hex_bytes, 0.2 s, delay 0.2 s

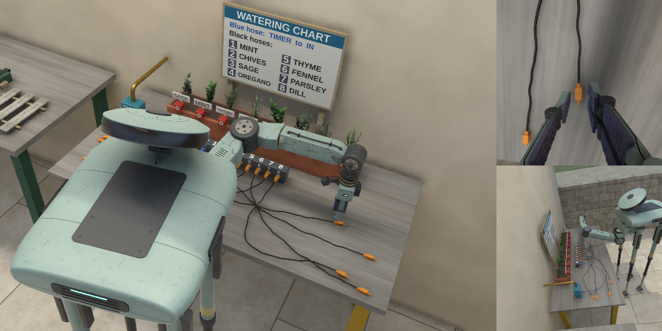R 396 1253 1158, 0 100 0, 23 0 97, 26. Base. Camera 1320, 4 67 74, 100 -6 0

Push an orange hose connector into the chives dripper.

8027FF844800800800C838057FC801
